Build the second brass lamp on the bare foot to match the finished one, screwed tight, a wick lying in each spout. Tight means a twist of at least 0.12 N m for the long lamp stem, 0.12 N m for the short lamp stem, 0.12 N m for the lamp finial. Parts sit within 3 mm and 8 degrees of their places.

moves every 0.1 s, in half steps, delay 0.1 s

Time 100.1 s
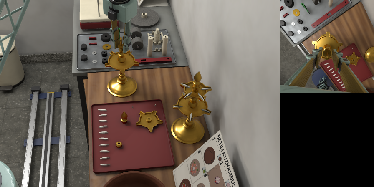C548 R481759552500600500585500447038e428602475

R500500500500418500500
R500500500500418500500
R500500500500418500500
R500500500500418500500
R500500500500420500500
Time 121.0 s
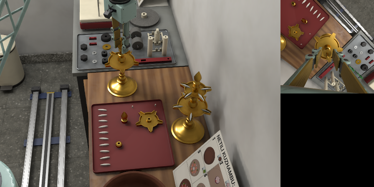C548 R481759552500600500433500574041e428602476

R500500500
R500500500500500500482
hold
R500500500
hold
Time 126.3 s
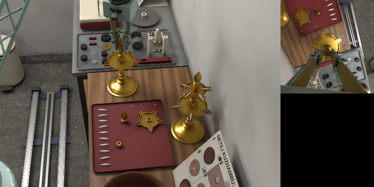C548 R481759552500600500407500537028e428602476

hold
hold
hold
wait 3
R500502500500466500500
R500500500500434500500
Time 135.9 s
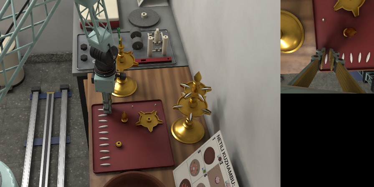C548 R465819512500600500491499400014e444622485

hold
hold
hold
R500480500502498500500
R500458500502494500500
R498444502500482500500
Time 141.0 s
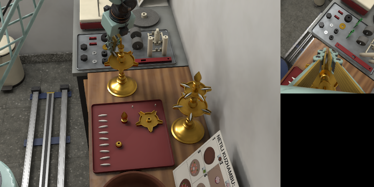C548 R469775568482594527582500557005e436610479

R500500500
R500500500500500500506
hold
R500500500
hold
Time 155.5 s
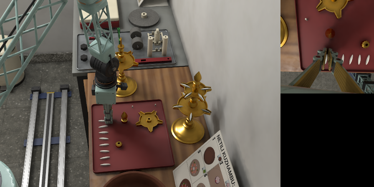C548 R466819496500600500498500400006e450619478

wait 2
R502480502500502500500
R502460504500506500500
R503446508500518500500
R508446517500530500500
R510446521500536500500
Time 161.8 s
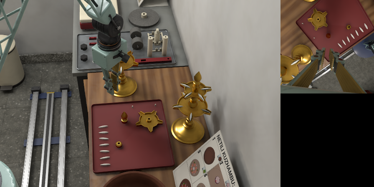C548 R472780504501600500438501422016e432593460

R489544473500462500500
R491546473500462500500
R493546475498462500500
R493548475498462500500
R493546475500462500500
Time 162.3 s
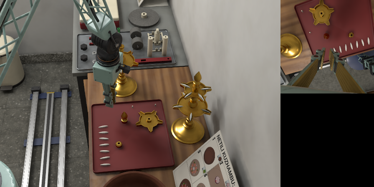C548 R470792497500600500469500405016e438599463

R493548475500462500500
R492548479500464498500
R492550483500464498500
R494548483500464500500
R497544488500472500500
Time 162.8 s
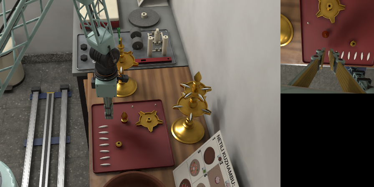C548 R468804492500600500501500400016e445607468

R499536494500480500500
R498520496
R500506498
hold
hold
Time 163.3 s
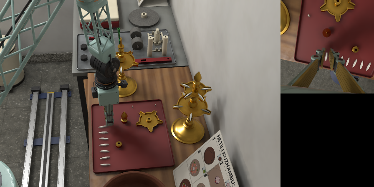C548 R467813489500600500520500402016e450613471

R500522500
R498540500
R500538502
R500516500
hold
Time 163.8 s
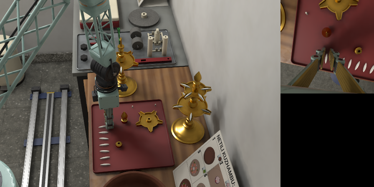C548 R467819489500600500520500402016e452618474

R500502500
hold
R500502500500500500491
hold
hold
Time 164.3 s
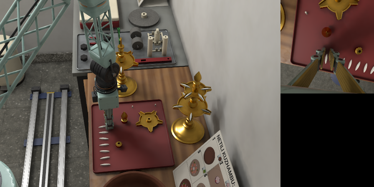C548 R467819489500600500520500402016e453619474

hold
hold
hold
R502480500
R504456502500498500500
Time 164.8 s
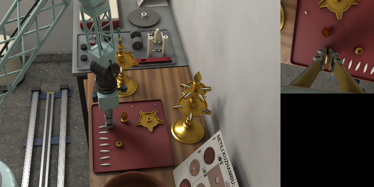C548 R467819489500600500520500402005e453619474

R511430511500492500500
R521418525500486500500
R534416538498484500500
R545420549498482500500
R555432561500482502500
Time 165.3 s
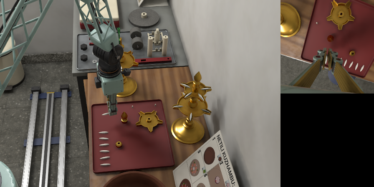C548 R471802494500600500528500404005e445605466

R561438565500480502500
R565446570500480500500
R566452574500482498500
R568458574502482498500
R570464576502482498500
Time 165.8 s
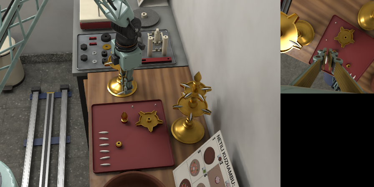C548 R489784513500600499545499411005e442603464

R570464578502480498500
R565464582502480498500
R561464583502482498500
R557464587502482498500
R544464592504482496500
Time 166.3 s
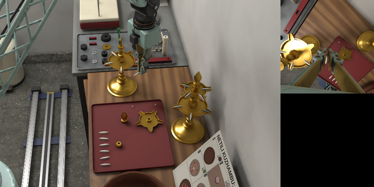C548 R506774534499600499560500420005e446610470

R530466594507482495500
R506470589512482487500
R481476582518484480500
R447482573525484477500
R428490564527482475500
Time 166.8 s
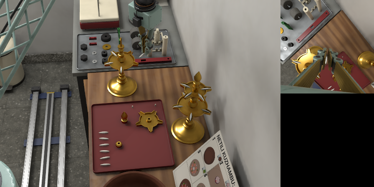C548 R508766556507599507572500431006e443613477

R425506554527484477500
R435516543524486483500
R461528528517490490500
R480530514511494495500
R491522505506496499500
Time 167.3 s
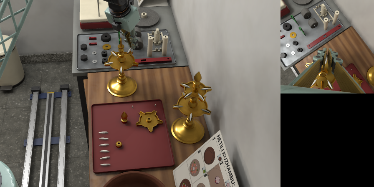C548 R493769568521594526580499440006e429604478

hold
R498500500
hold
R500502500
R500512502
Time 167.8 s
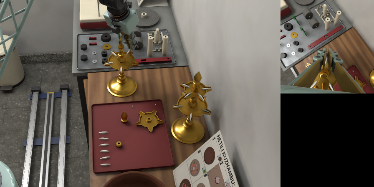C548 R492771568521594528581500441005e429605478

R498520502
R498520502
R500512498
R500506498
hold
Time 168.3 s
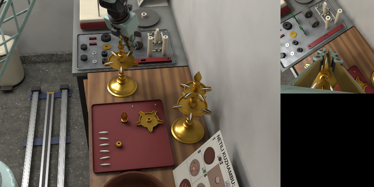C548 R492775568521594528581500441005e430607480

hold
hold
R500500502500500500506
hold
R500500500
hold
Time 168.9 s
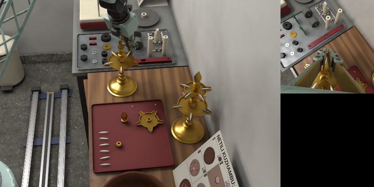C548 R492775568521594528581500441005e430607480

hold
hold
R502478500498502502500
R504456496494504503500
R512434487487510509500
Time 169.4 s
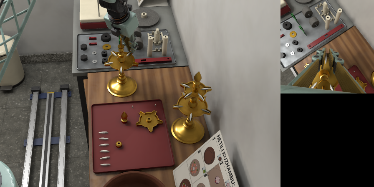C548 R492774568520594528580500440012e430607479

R525432477482516516500
R545446463478518520500
R554468448478518520500
R548498435477518522500
R531518423480518520500
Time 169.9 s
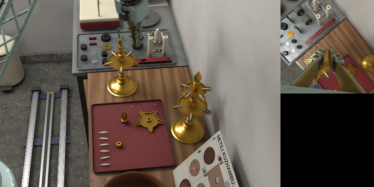C548 R499759562512598513573500432012e434605475

R508538412486520515500
R487548406493522507504
R471550404496522504500
R464550409498522500500
R458554413498522500500
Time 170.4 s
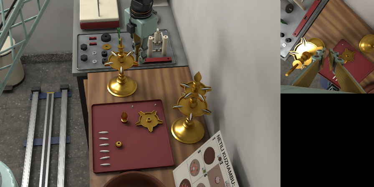C548 R501768537500600501558501418015e442606470

R452552412496522502500
R451552416496522502500
R451554416498522502500
R449554416498522502500
R449554416498522502500
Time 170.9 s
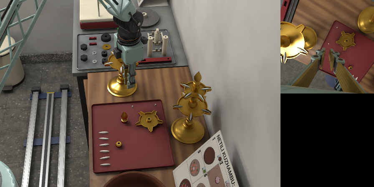C548 R489783514501600501539501408016e441602464

R449554418496522502500
R451554418496522502500
R453558418498522502500
R453560422498522502500
R459560435498520502500
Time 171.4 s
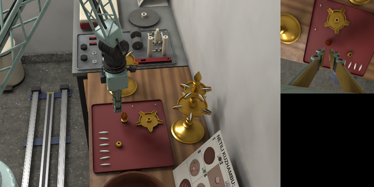C548 R475798492501600501519501402016e445603462

R467558450498516502500
R480550465498512502500
R488538483
R495520493498502502500
hold
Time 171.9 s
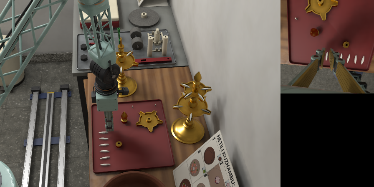C548 R468812480500600501506501400016e453611465

R502500500
hold
hold
hold
R500520500500502500500
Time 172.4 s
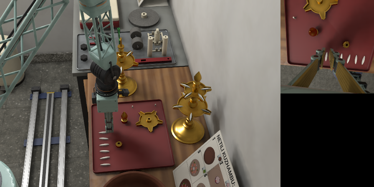C548 R468813480500600500506500400016e453612466

R500538500
R500536500
R498518500
hold
R500502500
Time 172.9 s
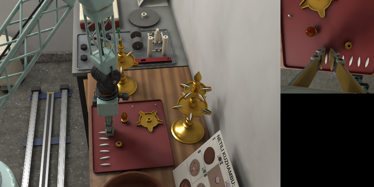C548 R468819480499600500505500400016e457618469

R500500500500500498492
R500500500500500500491
R500500500
hold
hold
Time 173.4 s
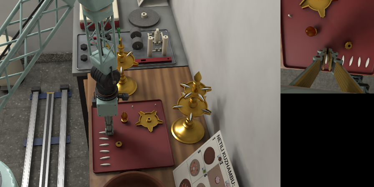C548 R468819480500600500505500400006e457618469

hold
R500480502
R502458504500502500500
R508436517500506500500
R516424532500508500500
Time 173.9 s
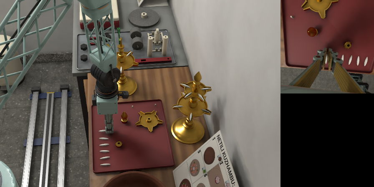C548 R468815480500600500505500400006e454614467

R521416545498510500500
R524414551498512500500
R528418556500512502500
R528418558500512502500
R527418559500512500500
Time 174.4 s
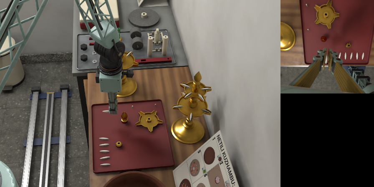C548 R474794492500600500495500400006e442600460

R529422564500512500500
R533426566502512500500
R534432572502512500500
R535438579500512500500
R539448583500512498500
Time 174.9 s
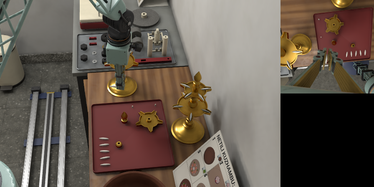C548 R481773509500600500484500401006e434593458

R542462587499512488500
R544476590497512475500
R544492594493512469500
R546506594494512467500
R539520583493510469500
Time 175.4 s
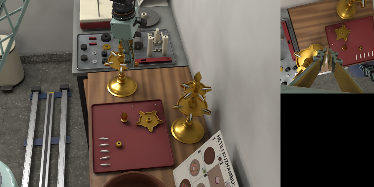C548 R492763531512599495473499404006e430598468

R529530566495508473500
R520536540496506479500
R512534519500502486500
R505520507
hold
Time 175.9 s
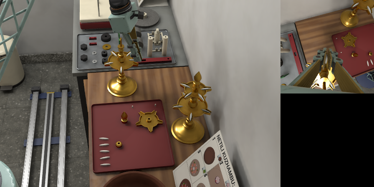C548 R499770546529595488465498406006e428609483

R498500500
hold
hold
hold
R502512500
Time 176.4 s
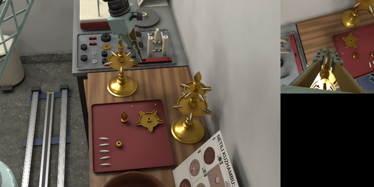C548 R499771546530595489466500406006e428609484

R502522500
R502522500
R500512500
hold
hold
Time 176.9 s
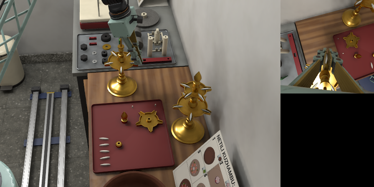C548 R500775546530595489466500406006e429611485

hold
R500500500500500500506
hold
hold
hold
hold
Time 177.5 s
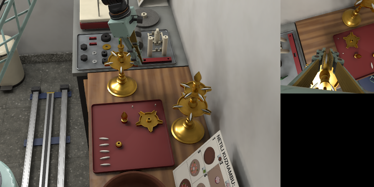C548 R500775546530595489466500406012e429611485

hold
R500482496
R503466488502500504500
R508462467503502510500
R514472445506502519500
R521488422509500525500
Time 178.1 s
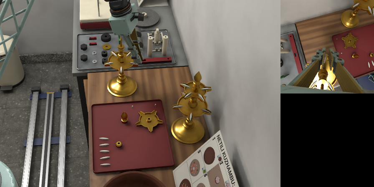C548 R500770543528596490466500406012e429607481

R523502406511500529524
R525526406511500531500
R522546410511500529500
R521564420508500521500
R519572426503500512500
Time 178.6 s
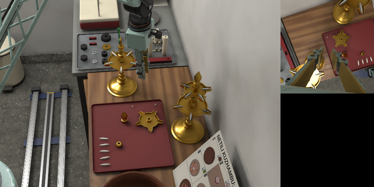C548 R506773521505600499466501406036e444603464

R518580434
R515582439
R515586443
R512584449
R511578459
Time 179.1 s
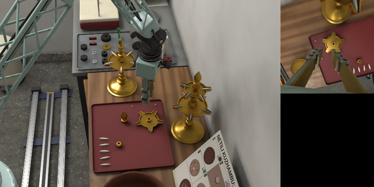C548 R510792505499600500466500406036e459613460

R508568469
R504552480
R501538490
R500518498
hold
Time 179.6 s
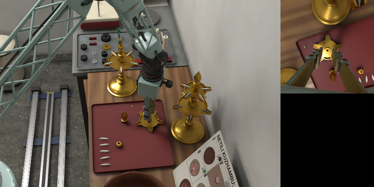C548 R512810496499600500466500406036e468622462

hold
hold
R500520500
R498536500
R500534500
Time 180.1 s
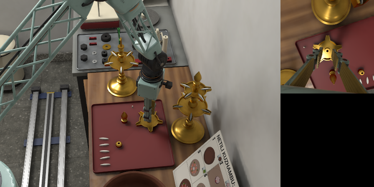C548 R512812496500600500466500406036e468624462

R500516500
hold
hold
hold
R500500500500500500480
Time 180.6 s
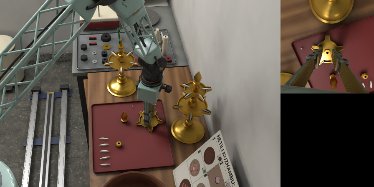C548 R512817496500600500466500406036e470627464

hold
hold
hold
hold
hold
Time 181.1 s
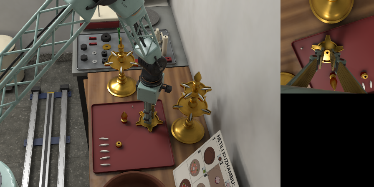C548 R512817496500600500466500406022e470627464

hold
R500500500500500500494
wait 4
R500478500
R498454504
R493424511500494500500
R489408523500488500500
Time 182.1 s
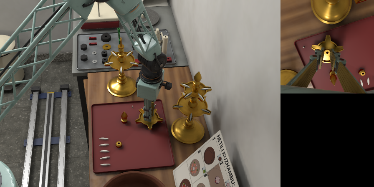C548 R512811496500600500466500406021e468624463

R483398528498486502500
R482396532498484502500
R482398536500484502500
R480396538500484502500
R480396538500484500500
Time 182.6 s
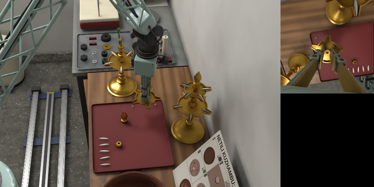C548 R507784505500600500480500402021e454607459

R480398538500484502500
R479398540500484502500
R479398540500486502500
R477400544500486502500
R474404547500484502500
